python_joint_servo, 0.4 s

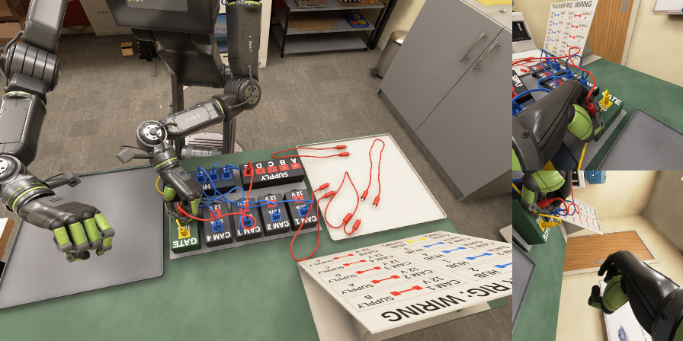R joints 57 8 -43 40 118 -41 -131, 712 9 164, 74 40 -54, -16 89 43, 11, tips 17 29 106, 17 66 108, 6 44 74, -10 40 66, -21 39 60. L joints 30 6 -48 80 -31 -89 129, 586 115 52, 63 -7 -77, -26 -96 -13, 0, tips 17 -38 106, 20 -49 108, 6 -46 62, -10 -43 56, -22 -42 51. Torso joints 431. Base. Camera 808 285 625, -57 1 -82, -5 100 5
right.servo_j([0.995, 0.135, -0.752, 0.692, 2.053, -0.720, -2.280])
right.gripper.move(0.011)
right.move_thumb(0.017, 0.029, 0.106)
right.move_index(0.017, 0.066, 0.108)
right.move_middle(0.006, 0.044, 0.074)
right.move_ring(-0.010, 0.040, 0.066)
right.move_little(-0.021, 0.039, 0.060)
left.servo_j([0.531, 0.102, -0.837, 1.400, -0.539, -1.551, 2.245])
left.gripper.move(0.000)
left.move_thumb(0.017, -0.038, 0.106)
left.move_index(0.020, -0.049, 0.108)
left.move_middle(0.006, -0.046, 0.062)
left.move_ring(-0.010, -0.043, 0.056)
left.move_little(-0.022, -0.042, 0.051)
torso.move(0.431)
base.move(0.000, 0.000, 0.000)

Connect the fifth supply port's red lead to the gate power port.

right.servo_j([0.995, 0.136, -0.753, 0.695, 2.052, -0.719, -2.277])
right.move_middle(0.006, 0.044, 0.073)
left.servo_j([0.542, 0.113, -0.855, 1.412, -0.526, -1.564, 2.254])
left.move_thumb(0.021, -0.062, 0.090)
left.move_index(0.024, -0.027, 0.088)
left.move_middle(0.006, -0.045, 0.063)
left.move_little(-0.021, -0.041, 0.051)
base.move(0.000, 0.000, 0.001)
